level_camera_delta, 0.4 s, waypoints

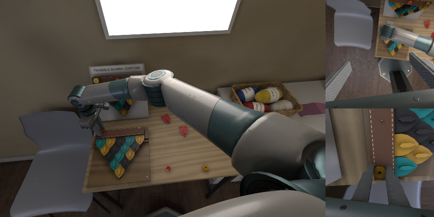R -323 698 427, 1 100 0, -10 0 -100, 26. L -361 79 376, 0 100 0, 93 0 37, 128. Base. Head -21 50. Camera 768, 0 77 64, 100 0 0

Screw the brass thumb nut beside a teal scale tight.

R500499500501618500474 L500500500500500500500 B500500500
